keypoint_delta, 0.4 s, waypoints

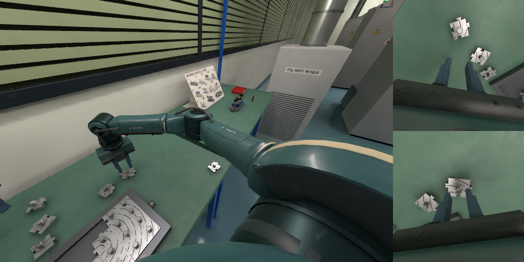R -295 439 347, 0 100 0, 74 0 67, 28. L -555 385 166, 0 100 0, 100 0 1, 28. Base. Camera 495, 0 59 81, 100 0 0

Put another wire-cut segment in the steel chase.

R500519500 L500500500 B500500500
